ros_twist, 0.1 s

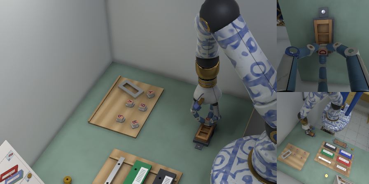R 316 -182 56, -11 13 -98, 82 -55 -17, 21, tips 0 -19 146, 16 9 146, -16 9 146. Base. Camera 48 851 1247, 32 -63 -71, -91 -41 -5

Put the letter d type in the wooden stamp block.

twist: {linear: {x: 0.010, y: -0.012, z: -0.003}, angular: {x: 0.00, y: 0.00, z: 0.00}}
gripper: {position: 0.006}
thumb: {thumb_x: 0.000, thumb_y: 0.000, thumb_z: 0.000}
index: {index_x: 0.000, index_y: 0.000, index_z: 0.000}
middle: {middle_x: 0.000, middle_y: 0.000, middle_z: 0.000}
cmd_vel: {linear: {x: 0.000, y: 0.000}, angular: {z: 0.00}}
